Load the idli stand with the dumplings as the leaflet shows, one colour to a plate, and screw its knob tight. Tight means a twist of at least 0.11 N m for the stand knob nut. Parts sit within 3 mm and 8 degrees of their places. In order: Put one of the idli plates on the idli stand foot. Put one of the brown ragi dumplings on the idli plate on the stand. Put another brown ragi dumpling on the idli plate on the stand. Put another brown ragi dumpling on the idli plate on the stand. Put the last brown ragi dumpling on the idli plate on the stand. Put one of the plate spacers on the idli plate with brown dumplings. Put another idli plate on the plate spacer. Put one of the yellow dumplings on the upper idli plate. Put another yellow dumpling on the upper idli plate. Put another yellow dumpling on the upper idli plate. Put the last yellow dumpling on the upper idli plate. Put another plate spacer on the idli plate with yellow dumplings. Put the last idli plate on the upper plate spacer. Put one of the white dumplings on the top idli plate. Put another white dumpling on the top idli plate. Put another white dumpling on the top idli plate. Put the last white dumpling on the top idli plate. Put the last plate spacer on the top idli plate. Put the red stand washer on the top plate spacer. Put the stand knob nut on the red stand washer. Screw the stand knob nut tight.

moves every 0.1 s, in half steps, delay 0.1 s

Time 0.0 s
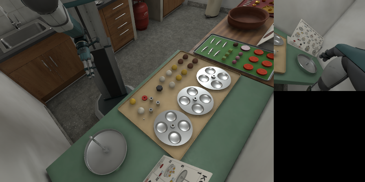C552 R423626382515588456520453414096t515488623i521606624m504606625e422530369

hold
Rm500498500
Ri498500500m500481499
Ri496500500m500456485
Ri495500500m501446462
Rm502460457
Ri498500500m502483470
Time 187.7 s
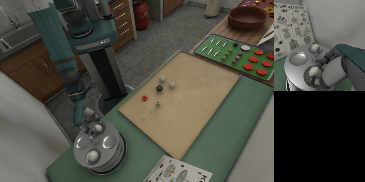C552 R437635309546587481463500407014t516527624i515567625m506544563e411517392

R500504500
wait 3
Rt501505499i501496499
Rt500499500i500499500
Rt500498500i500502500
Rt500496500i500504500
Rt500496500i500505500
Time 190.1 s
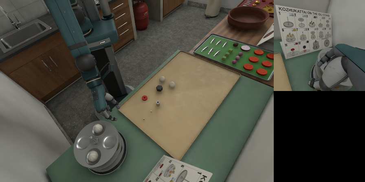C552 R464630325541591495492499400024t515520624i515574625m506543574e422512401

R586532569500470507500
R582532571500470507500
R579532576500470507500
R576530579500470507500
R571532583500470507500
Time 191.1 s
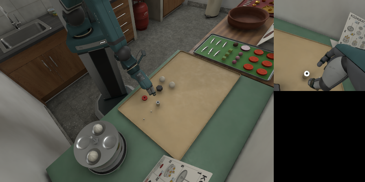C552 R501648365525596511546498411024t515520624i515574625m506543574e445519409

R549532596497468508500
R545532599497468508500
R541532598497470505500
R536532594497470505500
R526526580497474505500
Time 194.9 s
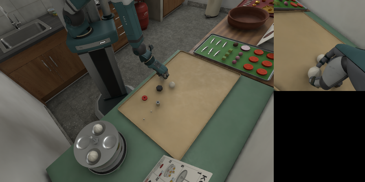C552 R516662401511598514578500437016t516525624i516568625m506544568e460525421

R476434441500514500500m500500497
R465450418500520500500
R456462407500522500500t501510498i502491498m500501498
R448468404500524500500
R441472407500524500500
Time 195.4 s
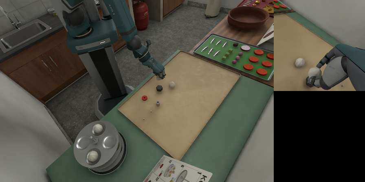C552 R508648383513598512567500426015t515526624i515567625m506544564e447516416

R437472406499524502500
R433472408499524502500
R428470412500524500500
R426470415500524500500
R420472419499524502500
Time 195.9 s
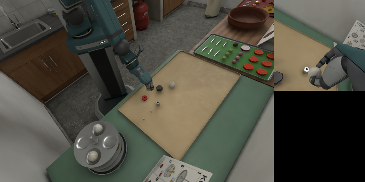C552 R491640360516598509549500413014t515527624i516567625m506545563e435512410

R418472422499524502500
R414472424500524500500
R411470429500524500500
R407470434499524502500
R405472437499522502500
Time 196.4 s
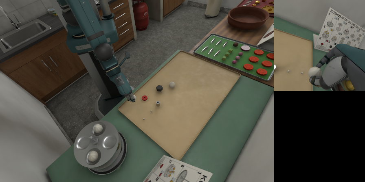C552 R470632341517598505529500404014t515527624i516567625m506545563e423508407

R403472440499524502500
R401472446500524500500
R397472451500524500500
R396472453499524502500
R402480445499522502500
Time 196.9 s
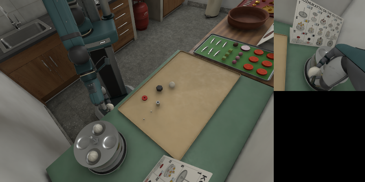C552 R445625327518598502508500400014t515527624i516567625m506545563e412505408

R412490430499520502500
R430506416502516501500
R451520404502512501500
R464528403499510502500
R468534411497508500500
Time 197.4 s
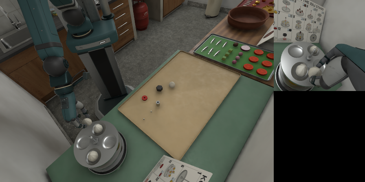C552 R428626306517598500493501400014t515527624i516567625m506545563e408513395

R476536434
R487538464
R495530487
hold
hold
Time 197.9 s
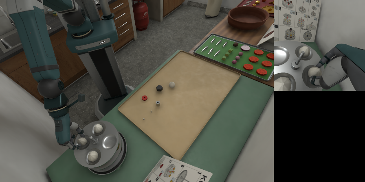C552 R424634294517599499490500401014t515527624i516567625m506545563e407521387

hold
R500504503
R502508504
R502508504
R500506503
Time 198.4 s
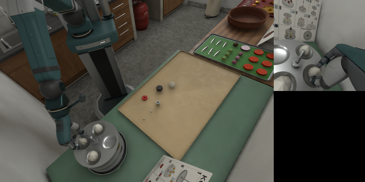C552 R424635295517599498490500401014t515527624i516567625m506545563e407522387

hold
R500502500
R500502497
Rt502509498i501491498
R500500497
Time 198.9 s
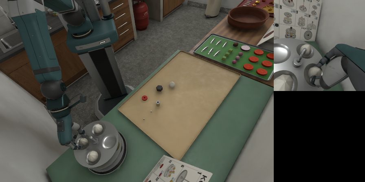C552 R424636295517599498490500401014t515527624i516567625m506545563e407522386

R500500497
hold
hold
hold
Rt500505499i500495499
Rt499500500i500499500
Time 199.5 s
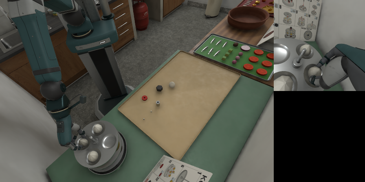C552 R424636294517599498490500401014t516527624i516567625m506545563e407522386

Rt500498500i500502500
Rt500496500i500504500
Rt500496500i500504500
Ri500503500
Rt500498500m500500501
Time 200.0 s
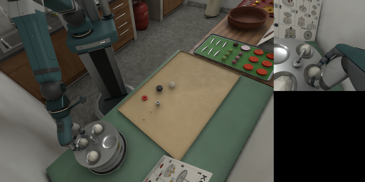C552 R424636294517599498490500401021t516522624i515571625m506545563e407522386

Rt500498500i500502500m500499505
Rm500498507
Rm500499507
R500490500t500499500m500500506
R500474500t499499500
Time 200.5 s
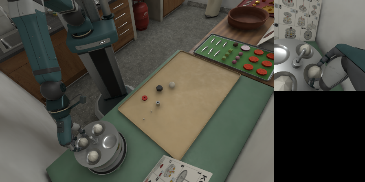C552 R424636294517599498490500401023t516520624i515573625m506543571e407522386

R500456503
R503440507i500501500
R513440526500498500500
R526454553500494500500
R540474575500490500500m500500501
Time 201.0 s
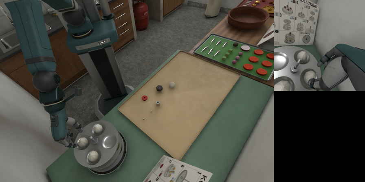C552 R426623298517598498491500400024t515519624i515574625m506543574e407513396

R553494584503488500500
R569510576503484500500
R586522559500482500500
R596530544500480500500
R601534538503478500500
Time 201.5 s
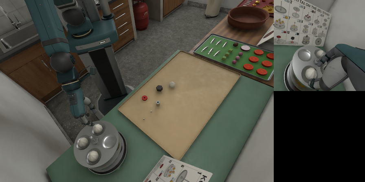C552 R442624316517598500504499400025t515519624i515574625m506543574e414509403

R601532538502478501500
R601532540500478500500
R601532545500480497500
R597534550501480498500
R595532553500480500500
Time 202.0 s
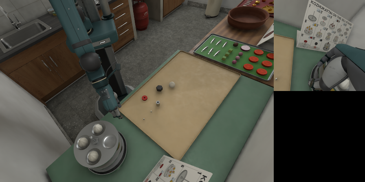C552 R468633327517599504524500403025t515519624i515574625m506543574e425513401

R593532556500478500500
R590532559500478500500
R588532563501480498500
R586532566500480497500
R583532569498480499500
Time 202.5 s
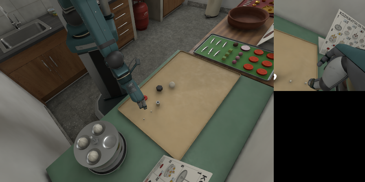C552 R491641342515599508542501409025t515519624i515574625m506543574e438518403

R580534574500478500500
R577532575500480500500
R574532579501480498500
R570532582501480498500
R568532583500478500500
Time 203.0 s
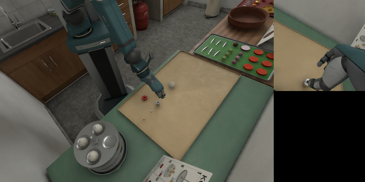C552 R510650361514598510558500419025t515519624i515574625m506543574e450524407

R566532586500478500500
R559530586501480498500
R551528583501482498500
R542524569501484498500
R530518551500488500500
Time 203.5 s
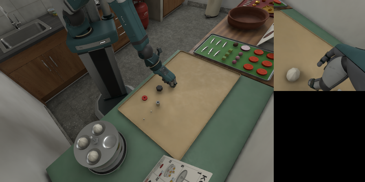C552 R525658382512599513572500431025t515519624i515574625m506543574e460530415

R518510533
R507504517501498498500
hold
hold
hold
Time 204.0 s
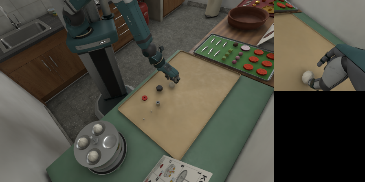C552 R529660388512598513575500434025t515519624i515574625m506543574e462531416

R502508501t500495500i500505500
R502520501
R502532501500498500500
R503538502
R503532502
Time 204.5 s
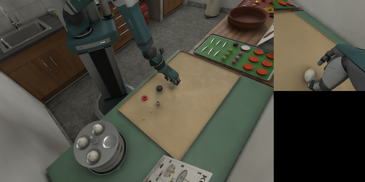C552 R529666388511598513575500434031t515515624i515579625m506543574e465536415

R502524501
R500512500
hold
R500500500
hold
Rt500506500i499495500
hold
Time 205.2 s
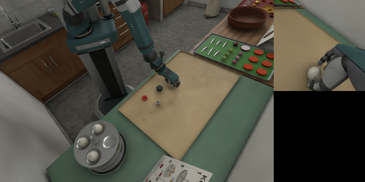C552 R529670388511598513575500434031t515515624i515579625m506543574e466538415

Ri500495500
Rt500504500i500495500
Rt500503500i500495500
Rt500503500i500495500
Rt500504500i500495500
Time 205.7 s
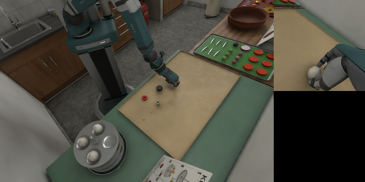C552 R529670388511598513575500434021t515522624i515571625m506543574e466538415

Rt500501500i500498500
Rt500505499i501494499m500500498
Rt501509498i502491498m500500497
Rt501510498i502490498m500500497
Rt501511498i501489498m500500497
R500496500m500500497
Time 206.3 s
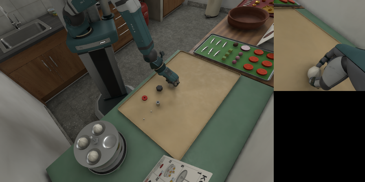C552 R529670388511598513575500434017t515524624i516568625m506543571e466538415

R500482500m500500497
R498462499m500500497
R497440493
R493424483500504500500m500500497
R485430455500510500500
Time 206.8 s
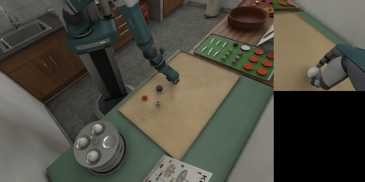C552 R529660387512598513575500434015t516525624i515567625m507543567e461530416

R475446425500514500500t500511498i501490498m500500497
R467464408500518500500
R459474402502520501500
R453478400500520500500t501510498m500501499
R450476401500520500500
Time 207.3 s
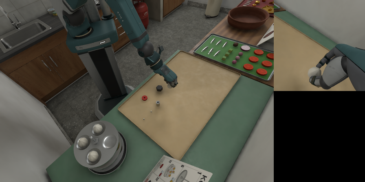C552 R522648367513598512564500423014t515527624i515566626m507543564e452525409

R445478402500520500500
R441478404500520500500
R437478406500520500500
R435478409500520500500
R431478411500520500500
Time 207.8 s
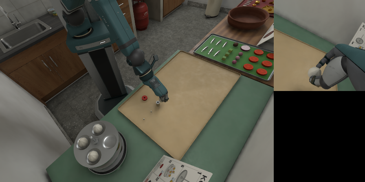C552 R507643342515598509549500413014t516527624i515566626m507544563e443523401

R427478413499520502500
R424478417499518502500
R422480420499518502500
R418480422498520499500
R415480427500520500500
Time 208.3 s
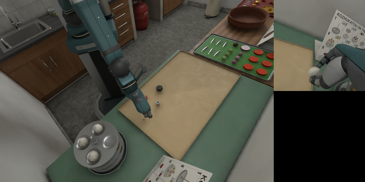C552 R489637321516598506533500406014t516527624i515566626m507544563e433523395

R412478430500520500500
R411478432500518500500
R409480435499518502500
R406480438499518502500
R411486446500518500500
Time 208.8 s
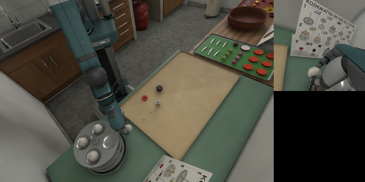C552 R466632303517598503516501401014t516527624i515566626m507544563e423522390

R419496455500516500500
R445514471500510500500
R472524485
R491518496
hold
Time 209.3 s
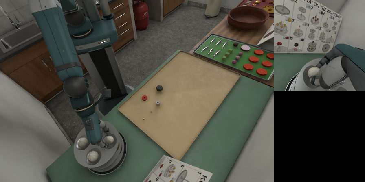C552 R452634295517598502506501400014t516527624i515566626m507544563e419525386

R497500500498500499500t500509498i502489497m500501500
hold
R500500500500500500500
R500500500
R500502500
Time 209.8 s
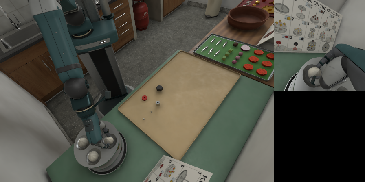C552 R452634295517598501506500400014t516527624i516566625m507545563e418525386

R500506500
R500506500
R500506500
hold
hold
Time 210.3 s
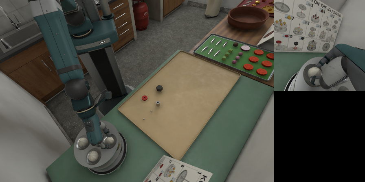C552 R452635295517598501506500400014t516527624i516566625m507545563e419526386

hold
Rt500505499i500495499
Rt500499500i500500501
Rt500498500i500502500
Rt500496500i500504500
Rt500494500i500507499m500499503
Rm500499507
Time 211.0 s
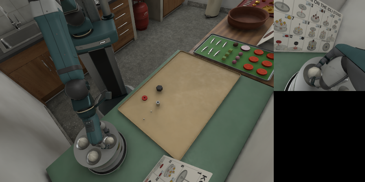C552 R452635295517598501506500400020t515523624i516570626m507545563e419526386

Rt500498500m500498507
Ri500501500m500500506
R500490500m500500504
R500472500m500500503
R503454502
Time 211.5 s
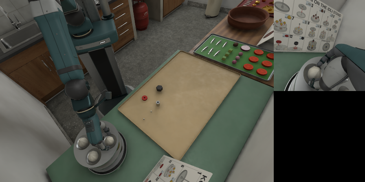C552 R452634295517598501506500400024t515520624i516574625m507544572e418524387

R511440508500498500500
R533456523500494500500
R557492543500488500500m500500501
R576524559500486500500
R581542565501484498500
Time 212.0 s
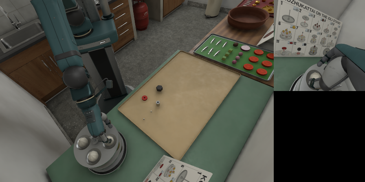C552 R460626301517598502512500401024t515520624i516574625m507543574e422519393

R579548569501484498500
R577550572501484498500
R575550573501484498500
R573550577501484498500
R571550580500484497500
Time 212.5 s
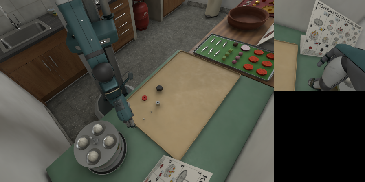C552 R480639319518598505527500404024t515520624i516574625m507543574e432522395

R567550582500484497500
R563550584501482498500
R559550586501482498500
R556550587501484498500
R551548583501484498500
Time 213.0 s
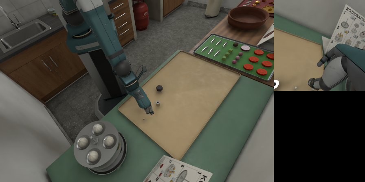C552 R496652341518598508541500409024t515520624i516574625m507543574e443527398

R541542571501486498500
R529530553501490498500
R517518534
hold
hold
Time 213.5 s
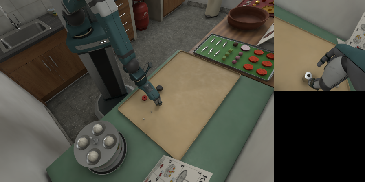C552 R504660355518598510549500413024t515520624i516574625m507543574e450530400

hold
R502510501500498500500t500501500
R503520502t500505499i500496499m500500499
R503532502t500501500i499500500m499500500
R504536501t500504500i500497500m500500499
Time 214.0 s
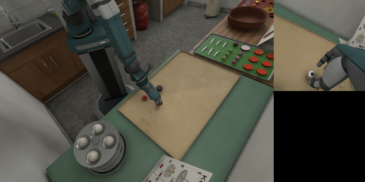C552 R504664355518598511550500413020t515523624i515572625m506543574e451533399

R504532501t500498500i500501500m500500501
R503524502t500498500
R502512501i500501500
hold
R500500500
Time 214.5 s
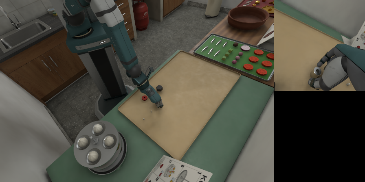C552 R505670356518598511550500413023t515521624i515573625m506543575e453538397

hold
Rt500505500i500496500
hold
Ri500496500
Rt500504500i500496500
Ri500496500
Rt500503500i500496500
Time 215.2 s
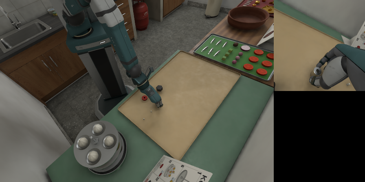C552 R505670356518598511550500413013t515527624i516567625m506543575e453538397

Rt500503500i500496500
Rt500504500i500496500
Ri500496500
Rt500499500i500498500
Rt500503499i500497499m500500499
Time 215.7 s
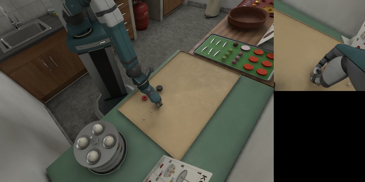C552 R505670356518598511550500413009t516530624i516563626m506543575e453538397

Rt500507498i501493498m500500497
Rt500511497i501491497
Rt501510497m500500497
R500496500i501491497m500500497
R500480500m500500497
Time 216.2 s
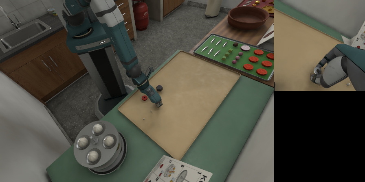C552 R505669356518598511550500413007t515531624i515562625m507544571e453538397

R500460500m500500497
R500436500m500500497
R498418499
R493408490500502500500m500500497
R483408478500504500500
